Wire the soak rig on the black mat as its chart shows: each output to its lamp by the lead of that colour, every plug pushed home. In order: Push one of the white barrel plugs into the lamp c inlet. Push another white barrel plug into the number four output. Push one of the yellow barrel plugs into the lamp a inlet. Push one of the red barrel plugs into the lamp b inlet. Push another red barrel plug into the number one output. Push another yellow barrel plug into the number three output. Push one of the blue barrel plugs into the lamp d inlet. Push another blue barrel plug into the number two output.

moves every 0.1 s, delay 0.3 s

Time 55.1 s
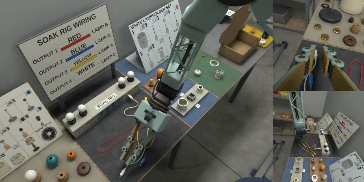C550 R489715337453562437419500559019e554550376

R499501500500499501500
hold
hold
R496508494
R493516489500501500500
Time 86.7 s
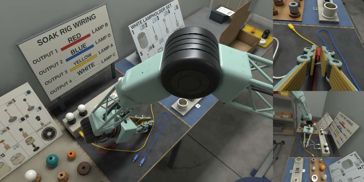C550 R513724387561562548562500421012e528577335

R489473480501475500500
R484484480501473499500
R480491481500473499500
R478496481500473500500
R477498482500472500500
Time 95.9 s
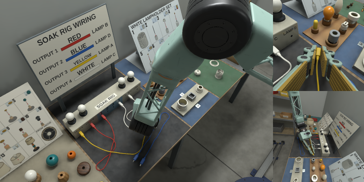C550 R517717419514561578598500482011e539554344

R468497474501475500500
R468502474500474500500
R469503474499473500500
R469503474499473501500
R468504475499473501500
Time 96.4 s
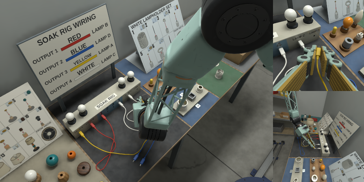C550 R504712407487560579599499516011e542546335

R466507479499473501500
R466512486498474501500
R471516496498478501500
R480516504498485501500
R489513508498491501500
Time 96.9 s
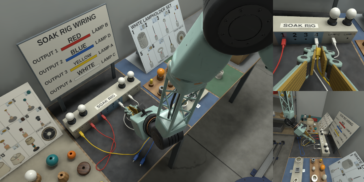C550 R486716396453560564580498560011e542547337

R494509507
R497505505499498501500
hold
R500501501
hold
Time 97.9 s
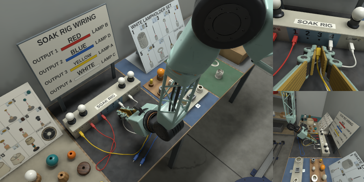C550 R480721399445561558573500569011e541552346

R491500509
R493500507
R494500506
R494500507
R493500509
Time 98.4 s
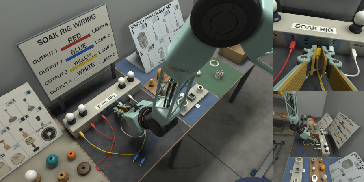C550 R476721403446561557573500569011e541553349

R492500510
R493501508
R494500506
hold
hold
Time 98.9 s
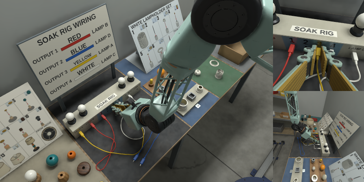C550 R474721405446563556572500569011e542552351

R498500502
R501500499
R502500499
R502500499
hold
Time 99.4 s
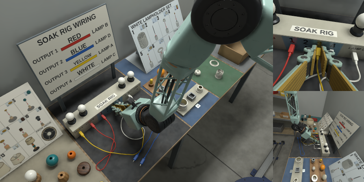C550 R474721405445561557572501569011e542553350

hold
R502500499500500500514
R502500499500500500507
hold
hold
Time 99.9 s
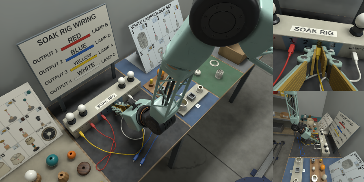C550 R474721405445561557572501569013e541554350

R500500500
hold
R502497498
R505491495
R510483488500497500500
R516478481500493499500
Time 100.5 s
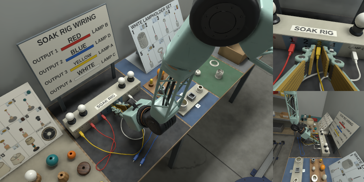C550 R475721405445561557573501569019e542553350

R520480476500486499500
R519487473500479500500
R517496473499474500500
R515499473499472500500
R515501474499471500500
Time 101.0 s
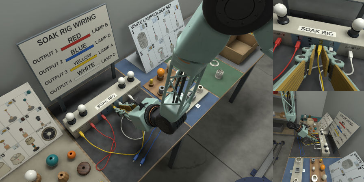C550 R482712396438561550563499578019e548543351

R515502473498471500500
R515501473497471501500
R515500474497470501500
R515501475497470500500
R516501474497470500500
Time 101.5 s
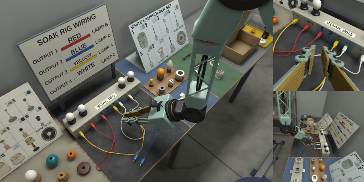C550 R490712382423562519522498598019e556541368

R515500474498470500500
R515501475498469500500
R514501474498469500500
R514502475498470499500
R512504475498471499500
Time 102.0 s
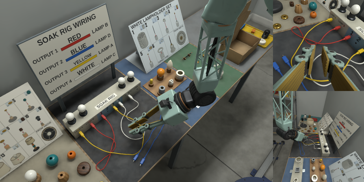C550 R498711367425562477469498595019e566541384

R510507476498471499500
R506512480498474499500
R500515487499479499500
R497515493499485500500
R497511496499491500500
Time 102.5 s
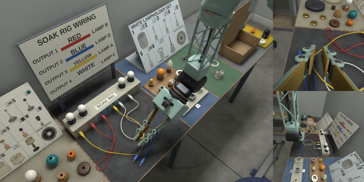C550 R503713356442562447432499573019e567545390

R499506497500496500500
hold
R500501499500500500500
hold
hold
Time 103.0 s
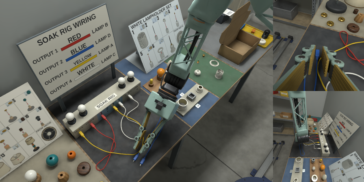C550 R503719353454562436419500558019e563551391

R495508494500499500500
R491515489500497500500
R491519490
R496515495
R499511499
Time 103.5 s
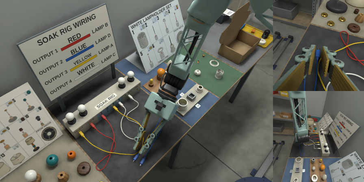C550 R502721351455562436418500558019e561554390

R499508500
hold
hold
R500502500501500500481
hold
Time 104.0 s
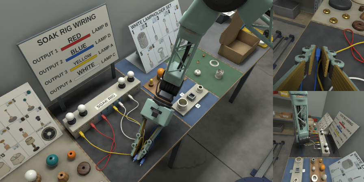C550 R500727349456562435417500556019e558559390

R500501500500500499500
hold
R501500500
R502492501
R503482503
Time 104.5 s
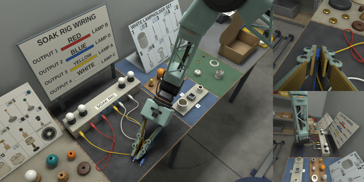C550 R499727349456562435417500556012e558559390

R505468509500503500500
R506461516500507500500
R509469528500515500500
R510484537499523500500
R511496543499527501500
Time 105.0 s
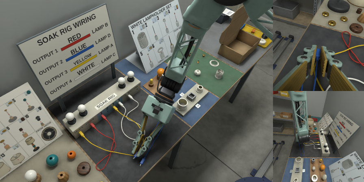C550 R501715353452562438420500561012e564548389

R511500544500528501500
R511502544500529500500
R510502543500530499500
R511502543501530499500
R510502542502529499500
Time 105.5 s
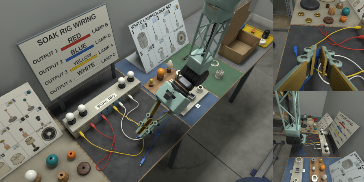C550 R506711371432561460450501587012e575542397

R510503543502530499500
R509503543502530499500
R509502542502530499500
R509502542502531499500
R509502543502531499500
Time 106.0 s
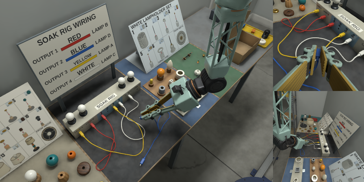C550 R512712394421562498499502600012e575542397

R508503543502531499500
R503507542502531499500
R498511539503531499500
R492515528503525498500
R489515517502517498500
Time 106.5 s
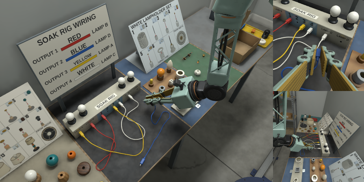C550 R516713416430562535547503588012e568543390

R490511508502510499500
R493508504501506499500
hold
hold
hold
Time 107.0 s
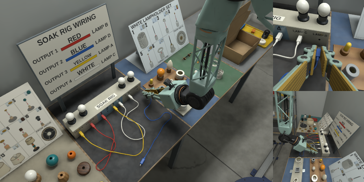C550 R513719427445562555571501570012e558549381

R495500504
R491501509
R489502511
R490501510
R492500508
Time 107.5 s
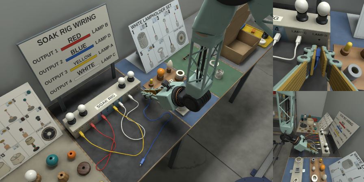C550 R511720429446562557572500569012e558549381

R493500507
R494500506
R494500507
R493500508
R492500509
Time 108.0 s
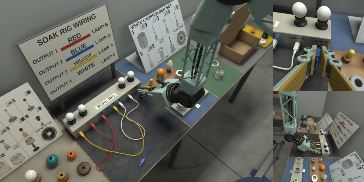C550 R507720433446562556572500569012e558550382

R493501507
hold
hold
R498500502
R501500499
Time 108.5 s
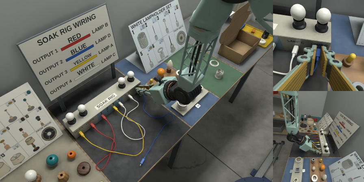C550 R505720435447564555572500569011e559549383

hold
R501500499
hold
hold
R501500499501500500514
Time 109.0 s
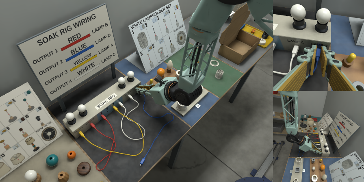C550 R505721435445562556572501569011e558550383

R501500499501500500507
R501500499500501500500
hold
hold
hold
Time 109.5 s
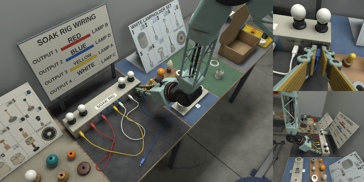C550 R505721435446562557572500569017e558551382

R502496498
R505490495
R509483486500497500500
R512478476500493500500
R512480466500486500500
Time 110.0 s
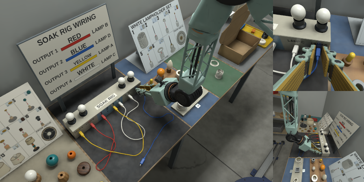C550 R506719434446562557573500569019e559549381

R508488458500478500500
R503497455499473500500
R501500454499471501500
R501501454498470501500
R501501453498469501500
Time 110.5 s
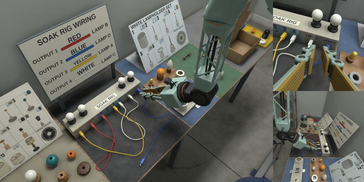C550 R511711416433562542552498585019e565540382

R501501453498468500500
R501501454497468500500
R501501455497469501500
R501500454497469501500
R500501454497469500500
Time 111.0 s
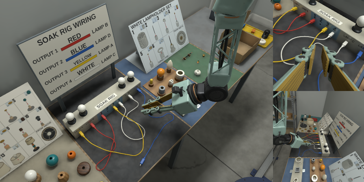C550 R511711392422563505505498600019e572540392

R500500454497468500500
R500501454498468500500
R501501454498469500500
R500503456498470500500
R498507460498470499500
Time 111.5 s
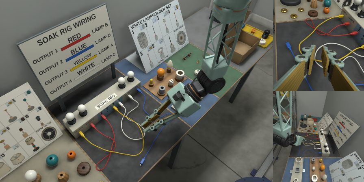C550 R511711369430563466455499589019e574540395

R496512468499473499500
R495516480499478499500
R496515490499485500500
R498511496499491500500
R499505497500496501500
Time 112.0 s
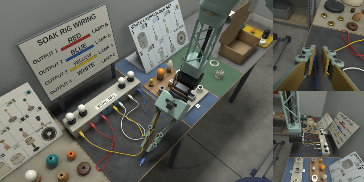C550 R510716350454563438420500560019e567546390

hold
R500501499500500500500
hold
hold
R496508493
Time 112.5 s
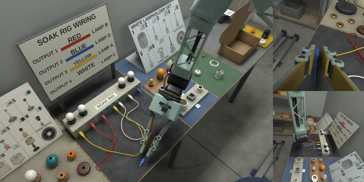C550 R510718349459563434415500553019e564550391

R493516487
R493520487
R497516494
R499511499
R499507500
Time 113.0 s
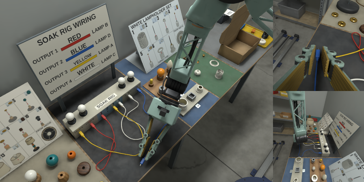C550 R507725345459562433415500552019e560555389

R500502500
R500501500
hold
hold
R500500500500499500481
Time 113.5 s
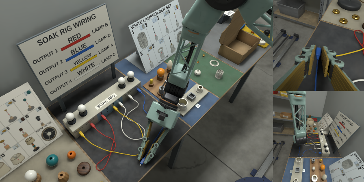C550 R507727345459562434415500553019e558558390

hold
R500500500500500500500
hold
hold
hold
R500495501
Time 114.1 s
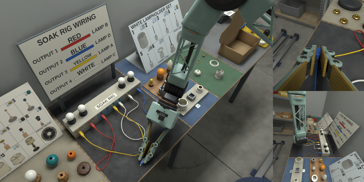C550 R507727345459562433415500552012e558558390

R501486502
R501474506500502500500
R499463511500506500500
R495465516500513500500
R490477520500521500500
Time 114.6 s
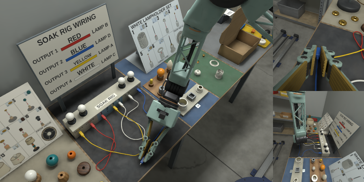C550 R507722346458563434416500554011e561553389

R485491523499527500500
R484499524499529500500
R484502525500530501500
R484503524501530501500
R484503524502530500500
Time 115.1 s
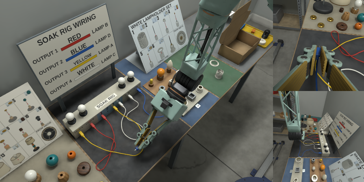C550 R502711356438562453440502580011e567541387

R483503524502530499500
R483503524502531499500
R483503523502531500500
R482503523503532500500
R482503523503532499500
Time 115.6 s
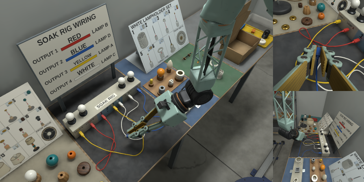C550 R493712368423563488486502599011e561541377

R482503523503532499500
R482503524503532499500
R481505523503532499500
R481509523502531499500
R481512520502528499500
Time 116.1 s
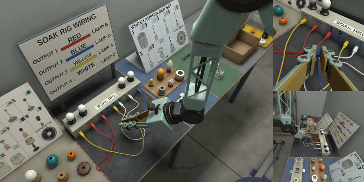C550 R484713381427563527537502593011e550542356

R483514515502521499500
R487514510502514499500
R492511507502508499500
R495507503501504500500
hold
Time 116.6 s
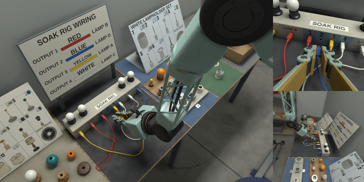C550 R475719391444563554570501572011e541549341

R499502500
hold
hold
R496501505
R492501509
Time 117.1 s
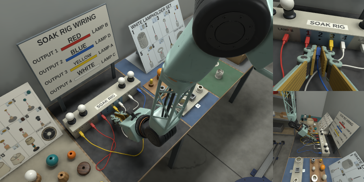C550 R474720391446563556572500569011e540551339

R490502511
R491501510
R492500509
R493500507
R494500506
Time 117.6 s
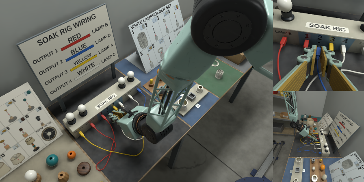C550 R471721395446563556573500569011e540552342

R494500507
R492500509
R491500510
R492500508
R494500507
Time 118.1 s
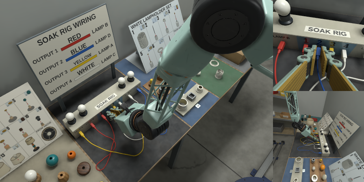C550 R468721398446563556572500569011e540553344

hold
hold
R498500503
R501500499
R502500499
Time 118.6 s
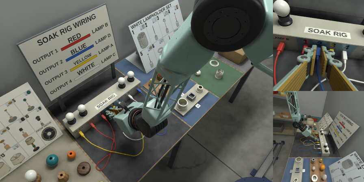C550 R467721399447564555572500569011e541552345

hold
hold
R501500500500501499514
R502500500501500500512
hold
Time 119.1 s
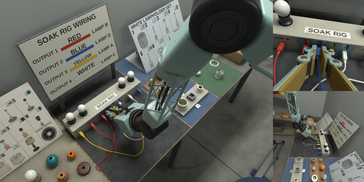C550 R467721398446563556572500569011e540553344

hold
hold
hold
R501497498
R504491495
R509483490
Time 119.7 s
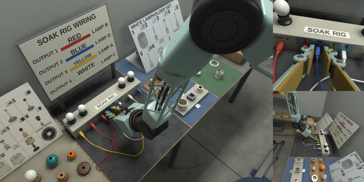C550 R468721398446563557572499569024e540553344

R513475486
R516470483
R517464481
R518460480
R519458480
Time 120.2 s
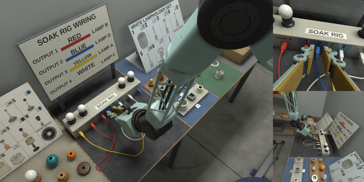C550 R473711393446562556572500569024e544543339

R517462482
R513471486
R509481491
R505488495500501500500
R502494497
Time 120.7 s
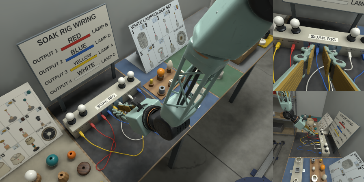C550 R481693384446562556572500570024e555525331

hold
R500500499
R500500500
hold
hold
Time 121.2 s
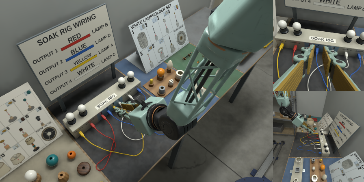C550 R483689382446562557572500569024e558522329

hold
hold
hold
hold
hold
